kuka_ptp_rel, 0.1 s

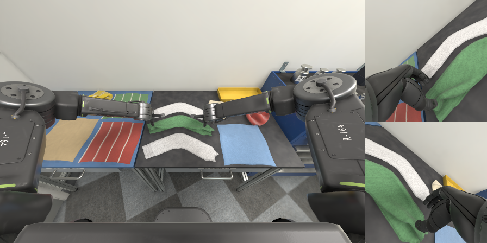R joints 97 27 -128 98 -133 57 -74, 571 -128 862, 0 0 -100, 98 -21 0, 39, tips 13 14 104, 18 65 105, 3 65 105, -10 65 102, -23 67 92. L joints 96 35 -126 98 45 -54 99, 578 169 862, 0 0 -100, -98 -18 0, 39, tips 13 -13 105, 18 -65 105, 3 -65 105, -11 -65 102, -23 -67 92. Torso joints 730. Base. Head 0 50. Camera 130 0 1395, 64 0 -77, 0 -100 0

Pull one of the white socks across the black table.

R: PTP_REL {A1 -0.78, A2 -1.39, A3 0.26, A4 -4.20, A5 1.35, A6 -1.73, A7 -2.26}
R: GRIP(30.6)
R: SET_thumb({thumb_x 0.6, thumb_y 4.5, thumb_z -0.5})
R: SET_index({index_x 0.0, index_y -1.4, index_z 0.0})
R: SET_little({little_x 0.0, little_y -1.2, little_z 0.0})
L: PTP_REL {A1 -1.00, A2 -1.59, A3 0.69, A4 -4.34, A5 1.40, A6 1.36, A7 -2.45}
L: GRIP(31.6)
L: SET_thumb({thumb_x 0.1, thumb_y -2.2, thumb_z 0.0})
L: SET_index({index_x 0.0, index_y 0.9, index_z 0.0})
L: SET_little({little_x 0.0, little_y 1.7, little_z 0.0})
